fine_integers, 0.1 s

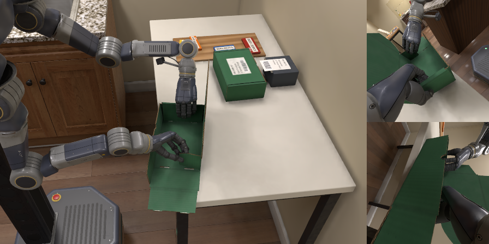R 539 -172 42, 67 -34 -66, 48 88 3, 0, tips 10 40 124, 21 51 125, 4 53 124, -13 54 122, -28 49 109. L 568 47 42, -1 0 -100, 21 98 -1, 11, tips 15 -35 123, 20 -61 125, 4 -61 124, -13 -61 121, -27 -60 109. Base. Camera 456 -930 973, 9 70 -71, 99 -12 0
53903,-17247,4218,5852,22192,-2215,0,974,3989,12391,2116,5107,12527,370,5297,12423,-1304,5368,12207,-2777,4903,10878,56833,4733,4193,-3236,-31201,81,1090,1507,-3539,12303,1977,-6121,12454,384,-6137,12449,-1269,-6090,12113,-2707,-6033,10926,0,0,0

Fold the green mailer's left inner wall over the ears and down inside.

54259,-17497,4038,6102,22253,-2227,0,1534,6825,11087,1916,3307,11627,427,4713,12150,-1183,4699,11971,-2762,4901,10878,55834,4769,4126,-2361,-30572,-71,0,1903,-6329,10998,2052,-4679,11937,440,-5179,12075,-1230,-5747,12013,-2701,-6027,10927,6,-17,-3
